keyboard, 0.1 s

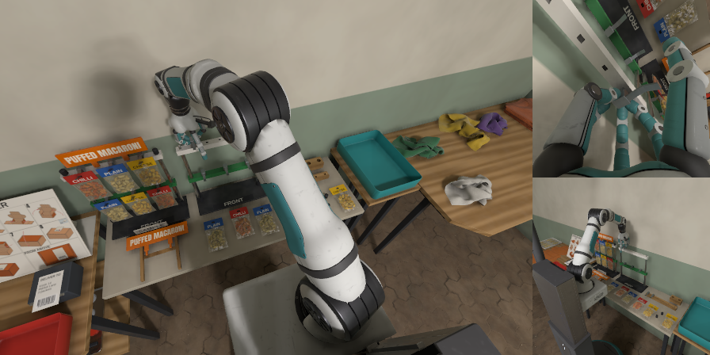R -274 610 645, -5 99 15, -94 0 -33, 12, tips 0 -15 145, 90 -29 145, 6 12 145, -6 12 144, -25 -8 147. Base. Camera 1007, 0 79 61, 100 0 0

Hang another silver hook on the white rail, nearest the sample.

> f4 z20
